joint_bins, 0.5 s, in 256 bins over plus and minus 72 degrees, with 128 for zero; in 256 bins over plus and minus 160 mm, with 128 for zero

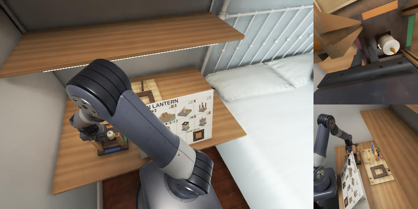R joints -50 47 89 -1 42 53, 360 351 52, 2 0 -100, -4 -100 0, 24. Torso joints 468. Base. Camera 12 135 735, 58 -17 -80, -28 -96 0

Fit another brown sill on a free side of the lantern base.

128 109 123 128 151 127 55 128 128 128 128
